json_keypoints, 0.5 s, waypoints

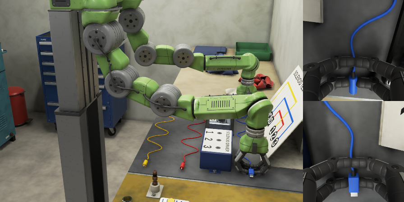R 610 -257 -4, 0 0 -100, 100 -3 0, 0, tips 19 -6 128, 18 2 128, -18 14 129, -18 -14 129. L 614 274 -5, 0 0 -100, -100 -7 0, 0, tips 18 5 128, 18 -4 128, -18 -12 128, -18 11 127. Base. Camera 484 -1344 682, -19 91 -37, 98 20 -1
{"right": {"points": [610.4, -256.5, 116.0, 600.4, -256.2, -4.0, 620.4, -256.8, -4.0], "thumb": [19.3, -6.1, 128.1], "index": [18.4, 2.3, 128.4], "middle": [-18.4, 14.2, 129.3], "ring": [-18.4, -14.0, 129.2]}, "left": {"points": [613.6, 274.5, 114.9, 603.6, 273.2, -5.1, 623.6, 274.6, -5.1], "thumb": [18.5, 5.4, 128.3], "index": [18.4, -3.5, 128.2], "middle": [-18.4, -11.5, 127.9], "ring": [-18.4, 10.9, 127.4]}, "base": [0.0, 0.0, 0.000]}

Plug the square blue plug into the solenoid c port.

{"right": {"points": [610.0, -256.3, 126.6, 600.0, -255.5, 6.6, 620.2, -256.2, 6.6], "thumb": [18.3, 13.9, 112.1], "index": [18.4, -26.8, 99.4], "middle": [-18.4, -17.9, 101.7], "ring": [-18.4, 18.1, 101.7]}, "left": {"points": [613.9, 274.1, 127.6, 604.2, 273.5, 7.6, 624.1, 274.9, 7.6], "thumb": [18.4, -14.5, 112.1], "index": [18.4, 26.9, 100.9], "middle": [-18.4, 19.0, 103.3], "ring": [-18.4, -19.2, 102.8]}, "base": [-0.2, 0.0, 0.000]}
